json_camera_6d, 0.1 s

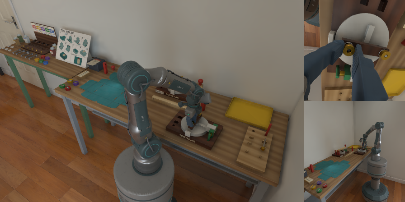R 243 117 1259, 12 68 72, 57 -65 51, 24. Base. Camera 987, -2 -78 -62
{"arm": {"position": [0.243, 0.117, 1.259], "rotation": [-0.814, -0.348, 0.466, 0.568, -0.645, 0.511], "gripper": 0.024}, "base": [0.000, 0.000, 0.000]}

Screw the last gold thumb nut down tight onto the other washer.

{"arm": {"position": [0.247, 0.119, 1.257], "rotation": [-0.507, -0.520, 0.687, 0.843, -0.464, 0.271], "gripper": 0.000}, "base": [0.000, 0.000, 0.000]}
